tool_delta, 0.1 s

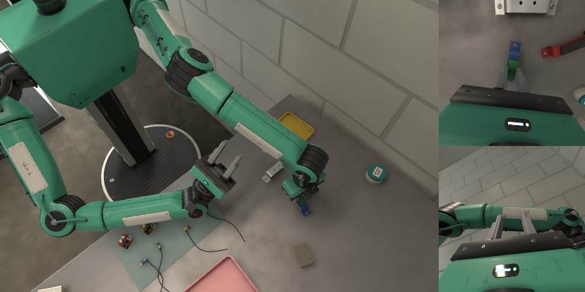R -38 668 378, 55 -78 31, 70 22 -67, 40. L 150 898 350, -1 100 1, 87 0 49, 19. Camera 945, -9 86 51, 100 10 0

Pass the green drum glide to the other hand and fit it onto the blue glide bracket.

R500500500 L501500502500500500481
